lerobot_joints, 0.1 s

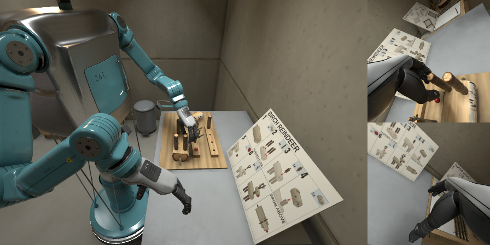R joints 15 37 3 119 35 -90 14, 452 -356 1056, 0 0 -100, 100 0 0, 96, tips 15 -12 123, 24 105 124, 6 106 125. L joints 29 22 -52 104 22 -62 18, 438 29 931, 7 -4 -100, -78 62 -8, 30, tips 15 -25 125, 25 -72 126, 6 -69 125. Torso joints 433. Base. Camera 550 -574 1460, -17 79 -59, 97 22 1
{"right_j1.pos": 14.7, "right_j2.pos": 37.2, "right_j3.pos": 3.3, "right_j4.pos": 118.6, "right_j5.pos": 34.8, "right_j6.pos": -90.1, "right_j7.pos": 14.4, "right_grip.pos": 100, "right_thumb_x.pos": 15.1, "right_thumb_y.pos": -12.0, "right_thumb_z.pos": 123.1, "right_index_x.pos": 24.0, "right_index_y.pos": 105.4, "right_index_z.pos": 124.3, "right_middle_x.pos": 6.2, "right_middle_y.pos": 106.3, "right_middle_z.pos": 125.3, "left_j1.pos": 29.2, "left_j2.pos": 22.2, "left_j3.pos": -52.4, "left_j4.pos": 104.1, "left_j5.pos": 22.0, "left_j6.pos": -62.0, "left_j7.pos": 18.4, "left_grip.pos": 31, "left_thumb_x.pos": 15.0, "left_thumb_y.pos": -25.4, "left_thumb_z.pos": 124.7, "left_index_x.pos": 24.6, "left_index_y.pos": -72.1, "left_index_z.pos": 125.6, "left_middle_x.pos": 6.1, "left_middle_y.pos": -68.9, "left_middle_z.pos": 125.4, "t1.pos": 433.2, "forward.pos": 0.0, "left.pos": 0.0, "turn_left.pos": 0.0}

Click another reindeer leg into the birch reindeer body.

{"right_j1.pos": 14.6, "right_j2.pos": 37.2, "right_j3.pos": 3.3, "right_j4.pos": 118.5, "right_j5.pos": 34.8, "right_j6.pos": -90.0, "right_j7.pos": 14.4, "right_grip.pos": 100, "right_thumb_x.pos": 15.1, "right_thumb_y.pos": -12.0, "right_thumb_z.pos": 123.1, "right_index_x.pos": 23.4, "right_index_y.pos": 105.5, "right_index_z.pos": 124.3, "right_middle_x.pos": 6.2, "right_middle_y.pos": 106.3, "right_middle_z.pos": 125.3, "left_j1.pos": 29.9, "left_j2.pos": 22.2, "left_j3.pos": -52.1, "left_j4.pos": 104.3, "left_j5.pos": 22.7, "left_j6.pos": -62.9, "left_j7.pos": 18.2, "left_grip.pos": 59, "left_thumb_x.pos": 15.0, "left_thumb_y.pos": -12.1, "left_thumb_z.pos": 124.7, "left_index_x.pos": 23.5, "left_index_y.pos": -84.8, "left_index_z.pos": 125.0, "left_middle_x.pos": 6.0, "left_middle_y.pos": -82.4, "left_middle_z.pos": 125.5, "t1.pos": 433.2, "forward.pos": 0.1, "left.pos": -0.1, "turn_left.pos": 0.0}
